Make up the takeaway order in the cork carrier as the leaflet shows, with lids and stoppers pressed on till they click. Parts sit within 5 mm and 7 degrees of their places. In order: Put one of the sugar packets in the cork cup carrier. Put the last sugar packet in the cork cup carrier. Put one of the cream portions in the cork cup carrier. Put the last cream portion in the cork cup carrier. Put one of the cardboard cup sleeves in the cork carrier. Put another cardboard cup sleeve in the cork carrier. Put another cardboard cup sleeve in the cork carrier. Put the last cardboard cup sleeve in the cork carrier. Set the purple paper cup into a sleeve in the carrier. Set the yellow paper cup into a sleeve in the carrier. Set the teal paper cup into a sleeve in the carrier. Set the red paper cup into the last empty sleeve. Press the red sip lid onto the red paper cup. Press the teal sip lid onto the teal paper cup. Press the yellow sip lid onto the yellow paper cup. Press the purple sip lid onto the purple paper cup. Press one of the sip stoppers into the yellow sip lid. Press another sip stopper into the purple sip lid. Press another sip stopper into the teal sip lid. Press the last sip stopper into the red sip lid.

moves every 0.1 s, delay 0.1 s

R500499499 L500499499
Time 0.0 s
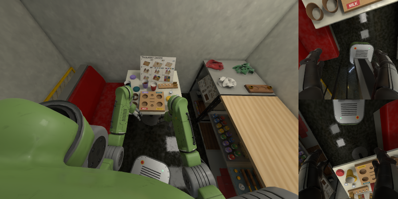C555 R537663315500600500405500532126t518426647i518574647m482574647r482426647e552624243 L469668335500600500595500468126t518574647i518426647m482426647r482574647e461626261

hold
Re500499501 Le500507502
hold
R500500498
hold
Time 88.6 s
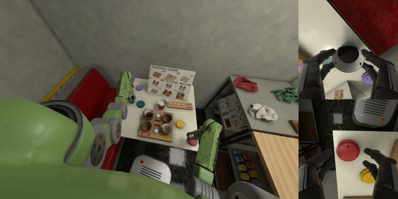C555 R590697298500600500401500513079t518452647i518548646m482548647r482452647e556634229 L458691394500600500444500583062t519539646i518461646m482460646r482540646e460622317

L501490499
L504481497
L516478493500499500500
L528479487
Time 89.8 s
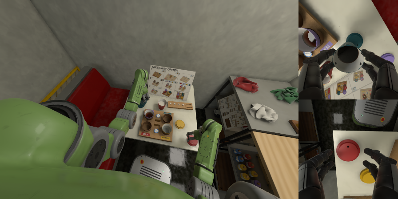C555 R590697299500600500401500513079t518452647i518548646m482548647r482452647e555634229 L491676381499600501442499581062t519539646i518461646m482460646r482540646e472626307

L538491478
L537490476499499499500
L536490475
L535490473
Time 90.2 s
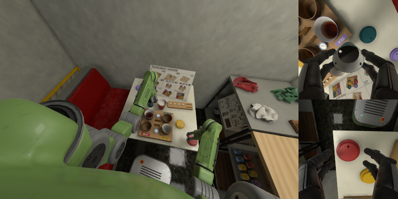C555 R590697299500600500401500513079t518452647i518548646m482548647r482452647e555634229 L507672371500600500441500581062t519539646i518461646m482460646r482540646e478627302

L533490471
L532490470
L531491470500499500500
L531491469
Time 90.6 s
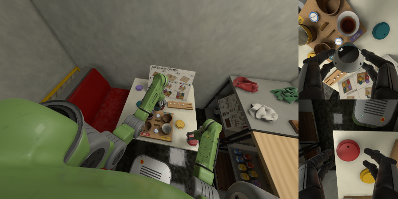C555 R590697299500600500401500513079t518452647i518548646m482548647r482452647e555634229 L522668360500600500441500581062t519539646i518461646m482460646r482540646e483627297

L531492469
L531493469
L529497471
L525502474
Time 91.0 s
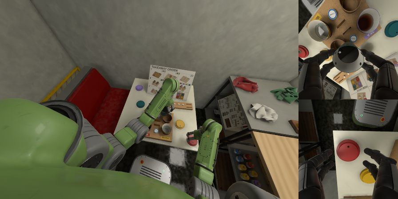C555 R590697299500600500401500513079t518452647i518548646m482548647r482452647e555634230 L535666347500600501440499580062t519539646i518461646m482460646r482540646e487627291

L517507481
L509510489
L504506496499499499500
hold
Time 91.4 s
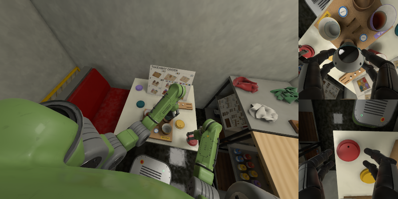C555 R590697299500600500401500513079t518452647i518548646m482548647r482452647e555634230 L542669341499600500440500580062t519539646i518461646m482460646r482540646e489629288

L499499499
hold
hold
L499499499
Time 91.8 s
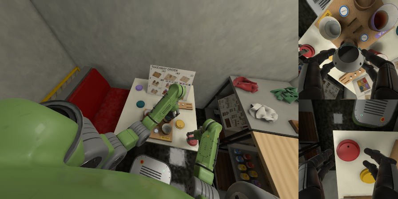C555 R590697299500600500401500513079t518452647i518548646m482548647r482452647e555634230 L542669340500600500440500580062t519539646i518461646m482460646r482540646e490629288

L498500499
hold
hold
hold
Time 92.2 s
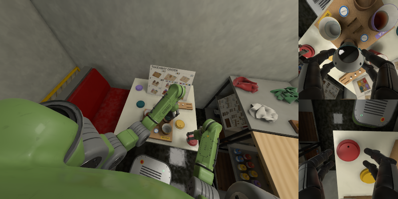C555 R590697299500600500401500513079t518452647i518548646m482548647r482452647e555634230 L542670340500600500440500580062t519539646i518461646m482460646r482540646e489629288

L499506501
L499514502
L499521501
L499524500501500500500
